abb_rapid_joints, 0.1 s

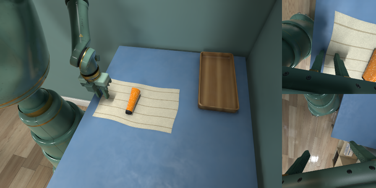R joints 81 12 -95 105 -135 104 -119, 348 11 262, 0 0 -100, 0 100 0, 110. L joints -58 9 -1 123 22 -73 -3, 28 270 13, 2 3 -100, 51 86 4, 28. Torso joints 476. Base. Camera 509 384 593, -60 6 -80, 23 97 -11
T_ROB_R: MoveAbsJ [81.1,11.7,-94.5,104.8,-135.0,104.3,-118.9], vmax, fine, tool0;
T_ROB_R: g_MoveTo 110.0;
T_ROB_L: MoveAbsJ [-57.6,9.0,-1.2,123.3,22.2,-73.4,-2.7], vmax, fine, tool0;
T_ROB_L: g_MoveTo 28.4;
Set_torso [476.0];
Set_base [0.0,0.0,0.0];

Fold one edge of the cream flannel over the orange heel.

T_ROB_R: MoveAbsJ [81.2,11.6,-94.5,104.7,-134.9,104.4,-118.9], vmax, fine, tool0;
T_ROB_L: MoveAbsJ [-56.8,9.9,-0.3,122.7,22.9,-73.1,-2.9], vmax, fine, tool0;
T_ROB_L: g_MoveTo 18.5;
Set_base [0.1,0.0,0.0];
